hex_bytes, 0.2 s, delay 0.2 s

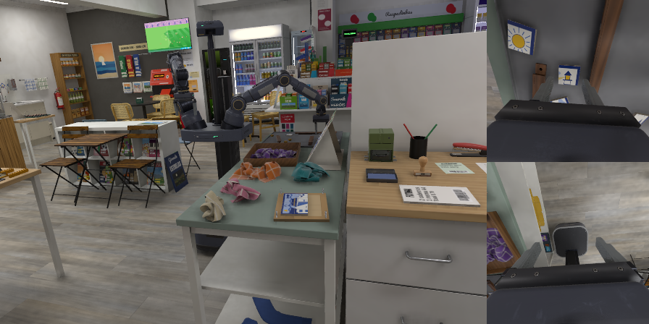R -361 270 2006, 0 100 0, -95 0 31, 110. L 510 518 2342, 0 100 0, -96 0 27, 57. Base. Camera 576, -2 28 96, 100 8 0

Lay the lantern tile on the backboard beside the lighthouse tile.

8008008008008008000007F98098978008008007B8800800800
